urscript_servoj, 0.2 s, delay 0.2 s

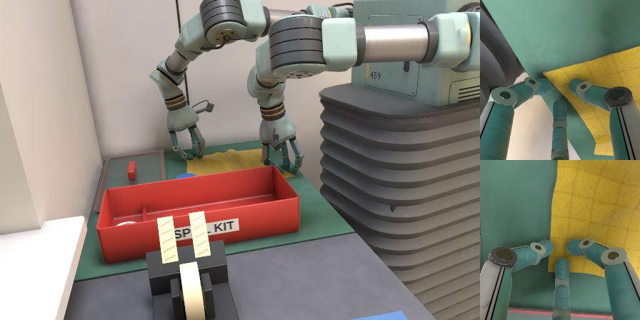R joints 102 -6 126 88 42 75 35, 452 -408 16, -21 6 -98, 54 84 -7, 18, tips 0 -18 147, 16 9 147, -11 10 145. L joints 95 -15 -110 97 -95 72 84, 276 -167 20, -23 -5 -97, 97 -2 -23, 24, tips 0 21 147, 17 -10 147, -16 -9 147. Torso joints 314. Base. Camera 754 715 435, -34 -87 -36, -92 39 -7
servoj([1.7814, -0.1006, 2.2069, 1.5358, 0.7258, 1.3016, 0.6083]) # right
rq_move(224) # right
set_thumb([0.000, -0.018, 0.147]) # right
set_index([0.016, 0.009, 0.147]) # right
set_middle([-0.011, 0.010, 0.145]) # right
servoj([1.6497, -0.2537, -1.9285, 1.6925, -1.6668, 1.2577, 1.4662]) # left
rq_move(213) # left
set_thumb([0.000, 0.021, 0.147]) # left
set_index([0.017, -0.010, 0.147]) # left
set_middle([-0.016, -0.009, 0.147]) # left
set_torso([0.314])
set_base([0.000, 0.000, 0.0000])

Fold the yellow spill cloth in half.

servoj([1.7779, -0.0970, 2.2078, 1.5326, 0.7238, 1.2964, 0.6133]) # right
rq_move(207) # right
set_middle([-0.028, 0.007, 0.149]) # right
servoj([1.6350, -0.2569, -1.9336, 1.6851, -1.6556, 1.2604, 1.4544]) # left
rq_move(218) # left
set_thumb([0.000, 0.017, 0.146]) # left
